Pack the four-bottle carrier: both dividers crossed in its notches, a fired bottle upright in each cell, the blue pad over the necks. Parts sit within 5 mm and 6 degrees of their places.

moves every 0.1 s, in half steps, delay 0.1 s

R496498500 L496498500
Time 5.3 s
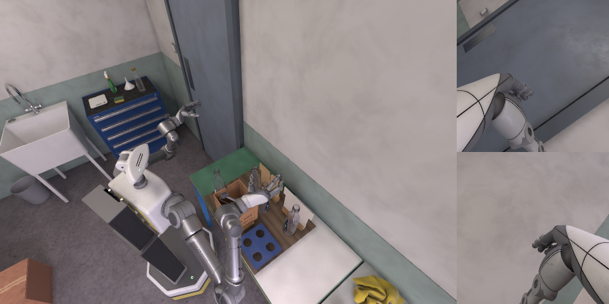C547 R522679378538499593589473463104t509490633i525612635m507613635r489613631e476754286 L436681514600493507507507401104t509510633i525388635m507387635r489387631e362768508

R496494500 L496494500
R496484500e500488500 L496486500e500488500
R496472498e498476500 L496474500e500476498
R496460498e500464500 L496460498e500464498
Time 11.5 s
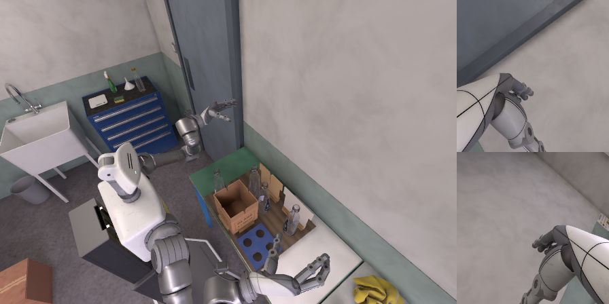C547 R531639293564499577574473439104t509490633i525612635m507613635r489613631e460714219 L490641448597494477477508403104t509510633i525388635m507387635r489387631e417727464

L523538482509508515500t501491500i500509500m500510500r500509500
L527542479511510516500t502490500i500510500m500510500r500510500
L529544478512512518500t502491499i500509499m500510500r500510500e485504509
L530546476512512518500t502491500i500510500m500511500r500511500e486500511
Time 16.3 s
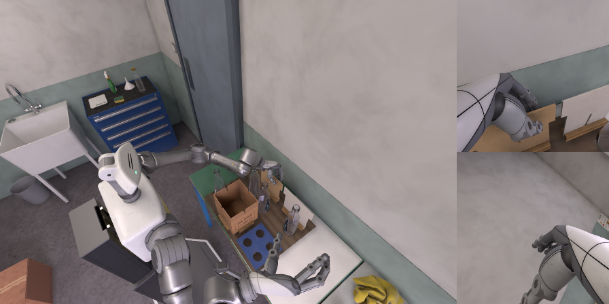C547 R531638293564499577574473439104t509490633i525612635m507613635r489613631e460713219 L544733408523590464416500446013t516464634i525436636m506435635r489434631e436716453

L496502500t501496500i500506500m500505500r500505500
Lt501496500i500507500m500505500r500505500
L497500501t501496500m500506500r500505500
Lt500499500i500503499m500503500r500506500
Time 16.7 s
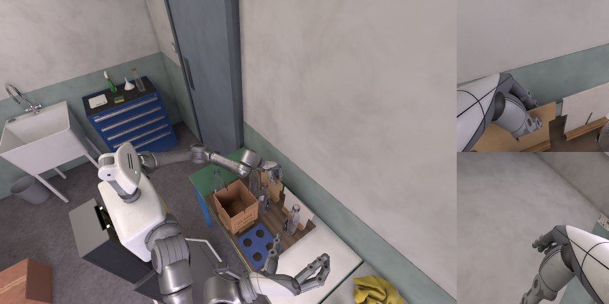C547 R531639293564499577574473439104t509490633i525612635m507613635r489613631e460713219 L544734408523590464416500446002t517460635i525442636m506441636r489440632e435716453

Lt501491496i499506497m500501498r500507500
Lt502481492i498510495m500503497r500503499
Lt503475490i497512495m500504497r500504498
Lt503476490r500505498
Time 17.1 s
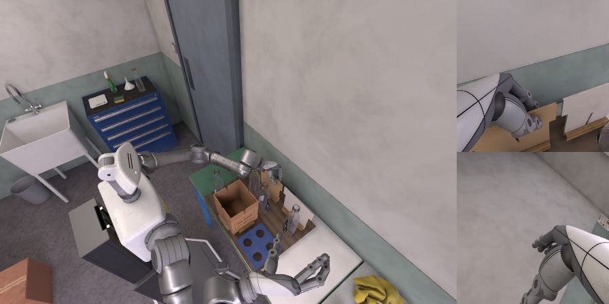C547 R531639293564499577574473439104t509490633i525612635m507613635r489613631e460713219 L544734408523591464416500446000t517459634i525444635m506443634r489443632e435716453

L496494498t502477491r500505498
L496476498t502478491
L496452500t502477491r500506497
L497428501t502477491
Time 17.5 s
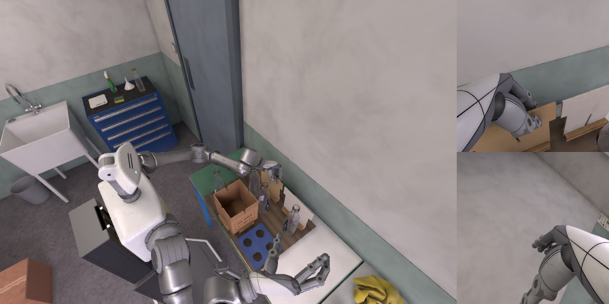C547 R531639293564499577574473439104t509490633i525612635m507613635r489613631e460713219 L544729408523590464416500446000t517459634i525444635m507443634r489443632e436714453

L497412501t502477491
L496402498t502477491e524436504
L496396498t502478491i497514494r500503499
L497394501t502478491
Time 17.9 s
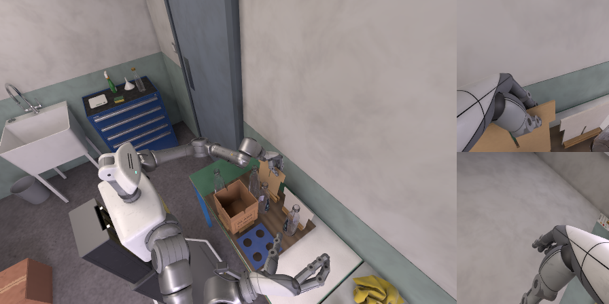C547 R531639293564499577574473439104t509490633i525612635m507613635r489613631e460713219 L544708408523590464416500446000t517458634i525443636m507443634r488445631e441702455

L497394501t502478491
L496394500t502478491r501504498
L496394498t502478491
L496394498t502478491e518420488
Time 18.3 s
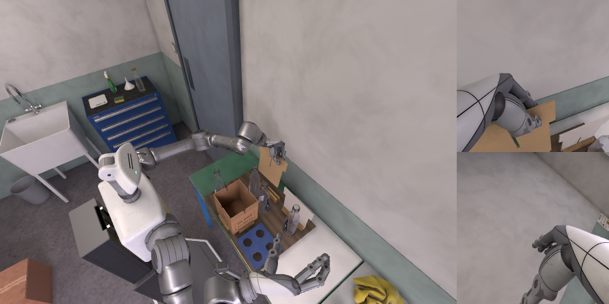C547 R531639293564499577574473439104t509490633i525612635m507613635r489613631e460713219 L544685408523590464416500446000t517458634i524443636m507443634r489445631e445687453

L493396497t501478491
L476402490t501478491m499503499
L460412476503502499500t501478491
L438440462t501478491
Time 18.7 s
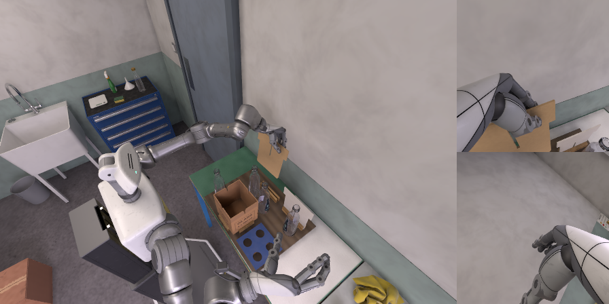C547 R531639293564499577574473439104t509490633i525612635m507613635r489613631e460713219 L540665405523591465415500447000t517458634i524443636m506443635r489445631e447672451

L421466450503502499500t501478491m500503499
L413486444503504499500t501478491e488484517
L411496444503504499500t501478491e478462530
L409498443504504500500t501478491e469438535
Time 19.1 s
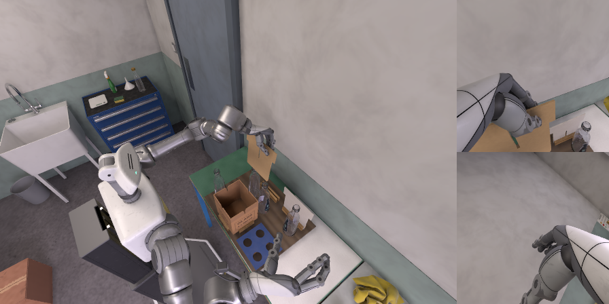C547 R531639293564499577574473439104t509490633i525612635m507613635r489613631e460713219 L525660394524591466415503448000t517458634i524443636m506443635r489445631e446670453

L409498443t501478491e471432527
L409502443502504501500t501478491e476438516
L414504443502504501500t501478491m500502499e476434509
L421518450502504501500t501478491e481446505
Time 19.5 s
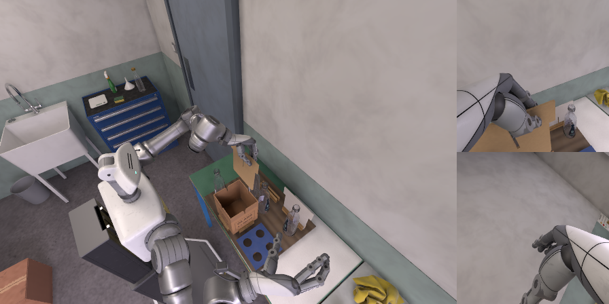C547 R531639293564499577574473439104t509490633i525612635m507613635r489613631e460714219 L503661380524592468414506450000t517458634i524443636m506443635r489445631e438653460

L433538459502504501500t501478491e494480499
L460566476t501478491
L485588494t501478491
L496578500t501478491
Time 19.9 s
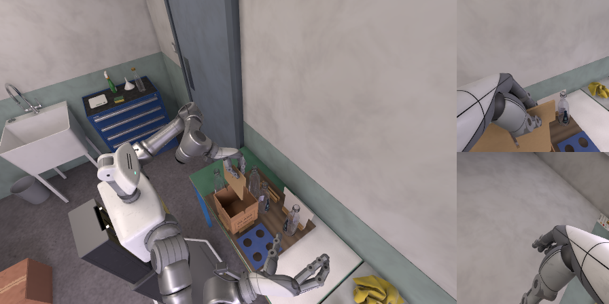C547 R531639293564499577574473439104t509490633i525612635m507613635r489613631e460713219 L494674375524592469413506451000t517458634i524443636m506443635r489445631e438656461

L497556501t500478491
L495528498t500478491
Lt500478491
L496498500t500478491
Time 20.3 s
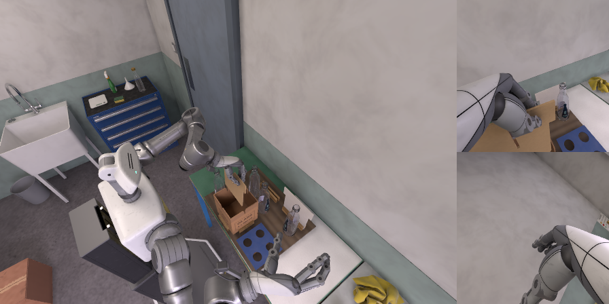C547 R531639293564499577574473439104t509490633i525612635m507613635r489613631e460713219 L494682375524592468413506451000t517458634i524443636m506443635r489445631e439661462

Lt500478491
Lt500478491
Lt500478491
Lt500479491
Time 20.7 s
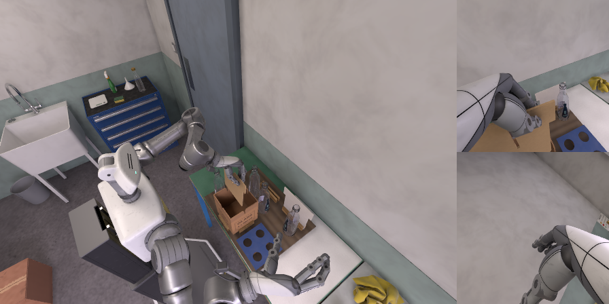C547 R531639293564499577574473439104t509490633i525612635m507613635r489613631e460713219 L494682375523592468413506451000t517458634i524443636m506443635r489445631e438661462

L497498501t500479491
Lt500478491
Lt500479491
Lt500479491
Lt500479491
L493504501499500497500t500479491
L488516501495500491500t500479491
L488528501494500489500t499479491
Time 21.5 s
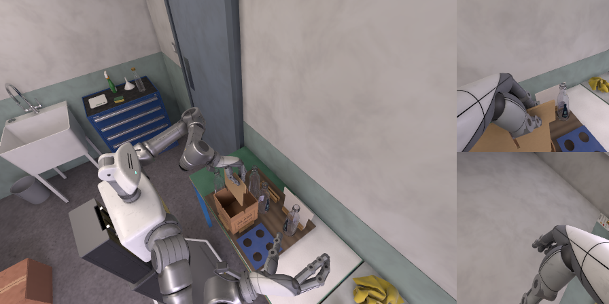C547 R531639293564499577574473439104t509490633i525612635m507613635r489613631e460713219 L494683375525591468413507451000t517458634i524443636m506443635r489445631e438664463

L493538501t499479491
L496552500t499479491
L496568498t499479491
L496582498t499479492
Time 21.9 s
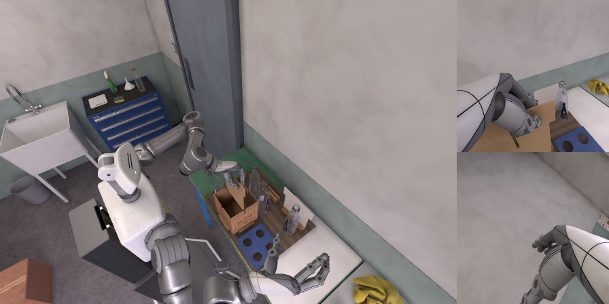C547 R531639293564499577574473439104t509490633i525612635m507613635r489613631e460713219 L494693375529589466413509451000t517458634i524443636m506443635r489445631e438674464

L496592500t499479492e493566506
L496594500t499479492m500501500e492566503
L496590500t499479491e491566500
L497578501t499479491e491558500
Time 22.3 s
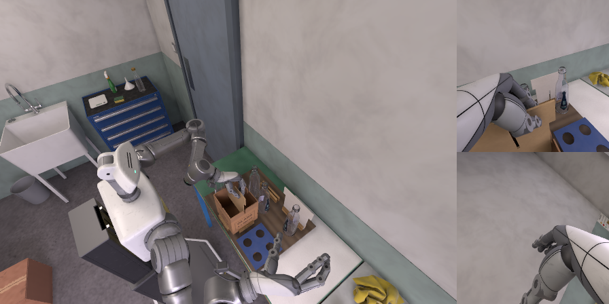C547 R531639293564499577574473439104t509490633i525612635m507613635r489613631e460714219 L493713375529590466413509451000t517458634i524443636m506443635r489445631e436688465

L497560501t499479491m500502499e491544500
L496552500t499479491r500504498e493534501
L496546500t499479491
L497540501t499479491
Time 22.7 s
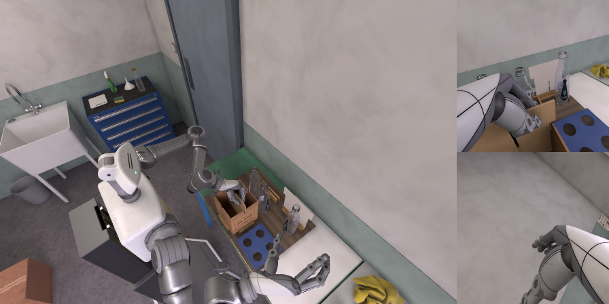C547 R531639293564499577574473439104t509490633i525612635m507613635r489613631e460713219 L493725375529589466413509451000t517458634i524443636m506443635r489445631e435695465

L497528501t499479491
L496516500t499479491
Lt498479491
Lt498479491
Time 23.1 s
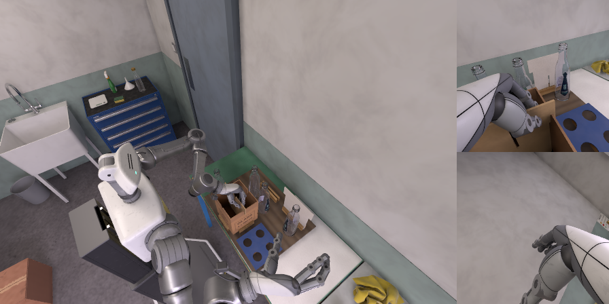C547 R531639293564499577574473439104t509490633i525612635m507613635r489613631e460713219 L493733375529589466413509451000t517458634i524443636m506443635r489445631e433700465

Lt498479492
Lt498479492
L497498501t499489496i499507497m500501499r500502499
L497500501t500500499i500500501m500501500r500500501
Lt500501500i500499500m500499500r500499500
L497498501m500499500
L497496501t500501500i500499499m500498500r500499499
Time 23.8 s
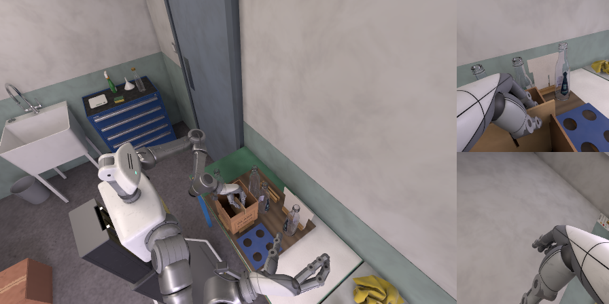C547 R531639293564499577574473439104t509490633i525612635m507613635r489613631e460713219 L493733375529589466413509451002t517460634i524442637m506442635r489444632e433700465

L497492501i500495500m500498500r500498500
L496478500t500503499i500492500m500495500r500494500
L496456498t499508499i501485498m500491500r500488500e509470500
L502434501t498509500i500486498m500490500r500488500e513452499
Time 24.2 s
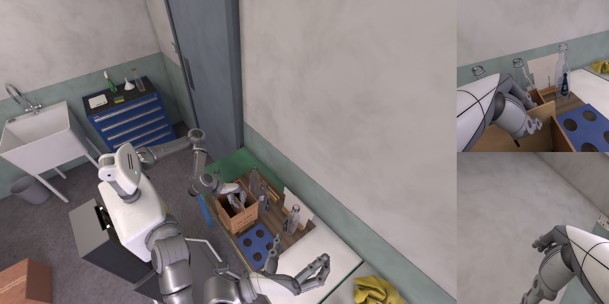C547 R531639293564499577574473439104t509490633i525612635m507613635r489613631e460713219 L493729375528590466413509451008t516463634i524439637m506438635r489440631e434697465

L510416502t499506501i501492499e515438500
L525412502497500501500t500501501e513438499
L546416505497498501500i500501500e513442495
L565436507497498501500i500501500e517452486
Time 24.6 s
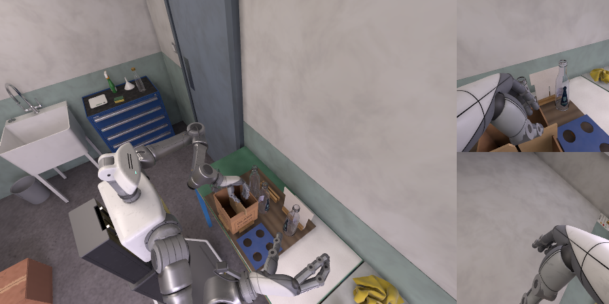C547 R531638293564499577574473439104t509490633i525612635m507613635r489613631e460713219 L498712375528589465413508451024t515470634i525429635m506430635r489430631e437684464

L581456509496498500500i500501500
L592474510496498500500
L596488510496498500500
L596496509496496500500
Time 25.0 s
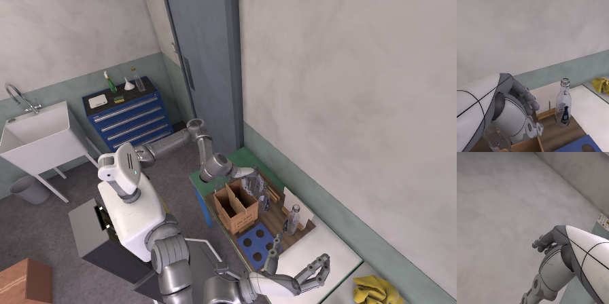C547 R531639293564499577574473438104t509490633i525612635m507613635r489613631e460713219 L517704377527589463414505450023t515469634i525430635m506430635r489430631e441679460

L595500511496496498500e523500467
L595502511495496498500e524494465
L595502511e527498457
L594510511496498498500e531506450
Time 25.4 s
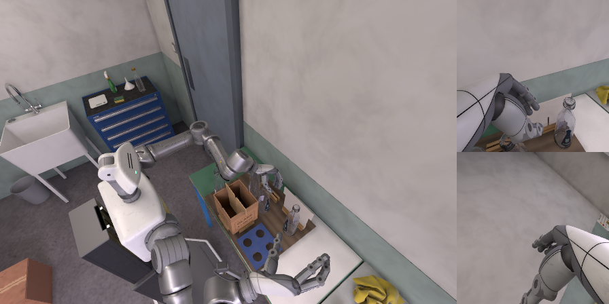C547 R531639293564499577574473438104t509490633i525612635m507613635r489613631e460713219 L539704379526588460415502448023t515469634i525430635m506430635r489430631e447678452

L590526509496496500500e528514447
L575548509496496498500e526524450
L554568506
L531572505499498497500
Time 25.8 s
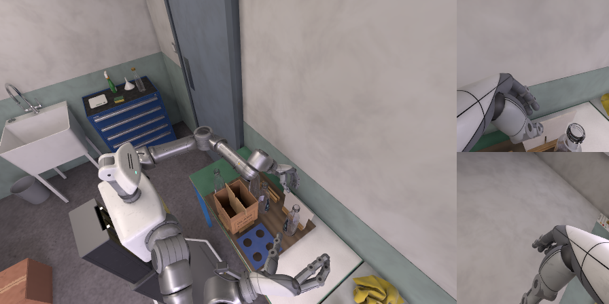C547 R531639293564499577574473438104t509490633i525612635m507613635r489613631e460713219 L557711380526587458416499447023t515469634i525430635m506430635r489430631e452682442

L512564503
L500542500
L496518500
hold
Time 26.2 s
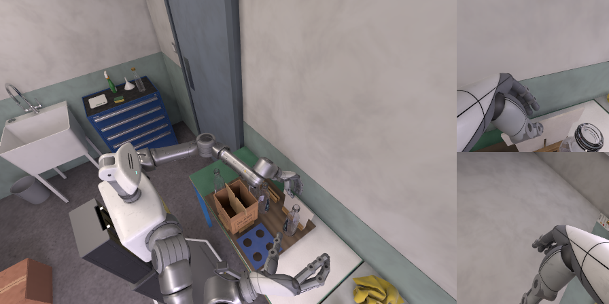C547 R531639293564499577574473439104t509490633i525612635m507613635r489613631e460713219 L561722381527587458416500446023t515469634i525430635m506430635r489430631e452688440

hold
hold
hold
L496510500
L496522500500502500500
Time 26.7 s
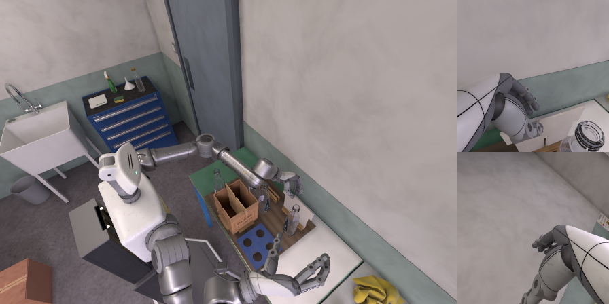C547 R531639293564499577574473439104t509490633i525612635m507613635r489613631e460713219 L561723381527587458416500446023t515469634i525430635m506430635r489430631e452690440

L496532500
L497534501t500498500i500501500m500501500r500502500
L497530501t501495500i500504500m500504500r500505500e501512494
L496522500t501495500i500504500e500508496
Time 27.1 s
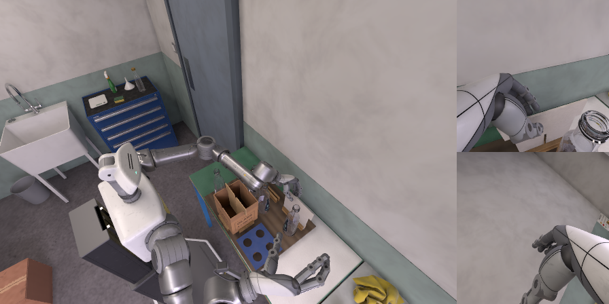C547 R531639293564499577574473439104t509490633i525612635m507613635r489613631e460713219 L561729381527587458415500447023t515469634i525430635m506430635r489430631e451693440

L496512500t501495500i500504500m500504500r500505500
L497504501t501496500i500505500m500504500r500505500
L497500501t501496500m500504500r500505500
L497500501t501496500i500505500m500504500r500505500
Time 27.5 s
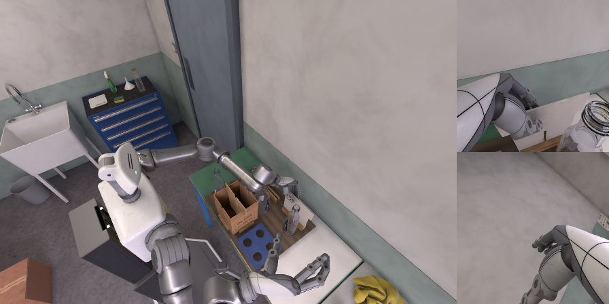C547 R531639293564499577574473439104t509490633i525612635m507613635r489613631e460713219 L561733381527587458415500447010t516462634i525436635m506436635r489437631e451695440

Lt501496500i500505500m500504500r500505500
Lt501496500i500505500m500504500r500505500
L496498500t500501500i500505500m500505500r499500500
Li500504500m500505500
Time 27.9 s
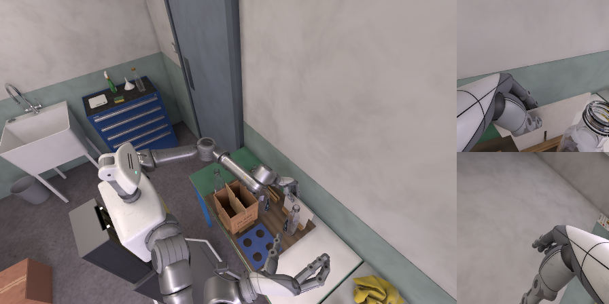C547 R531639293564499577574473439104t509490633i525612635m507613635r489613631e460713219 L561733381527587458415500447002t517459635i525441636m506440635r489441632e451695440

Lt501494498i499502499m500500499r500502499
Lt502483494i498505497m500501498
L497494501t503475491i498509496m500503498r500503499
L497474501t503475490i498512494m500506497r500504498
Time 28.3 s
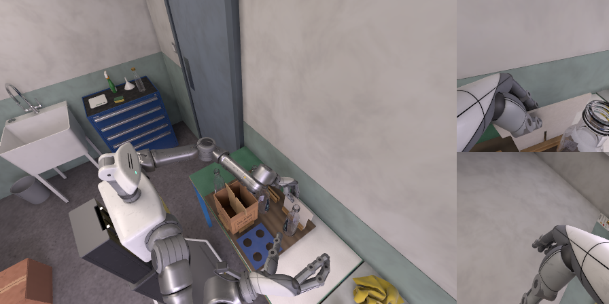C547 R531639293564499577574473439104t509490633i525612635m507613635r489613631e460713219 L560734381527587458415500447000t517458634i525442635m506441635r489442632e451695440

L496450500t502477491i498513494
L496424500t502478491
L496406498t502478491e509438500
L498394499t502478491i496513495
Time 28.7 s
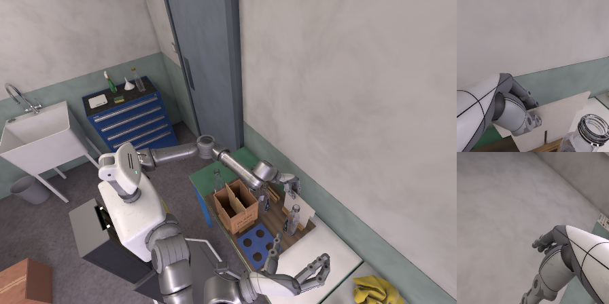C547 R531639293564499577574473439104t509490633i525612635m507613635r489613631e460713219 L560724381527587458416500447000t517457634i526443635m507442635r489442631e452690441

L497390501t502478491
L497388501t502478491
L496390500t502478491i497514494e506430485
L496388500t502478491r500502499e502428486
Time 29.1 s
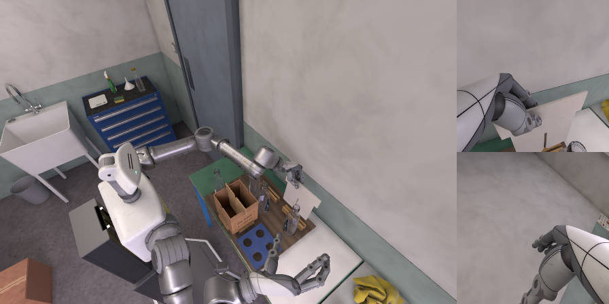C547 R531639293564499577574473439104t509490633i525612635m507613635r489613631e460713219 L561701381527587458416500446000t517457634i525442636m507442634r489443631e453675440

L496388500t502478491e503430479
L495390502500502500500t502478491e502432477
L490392502500506500500t502478491
L474406504501516498500t502478491
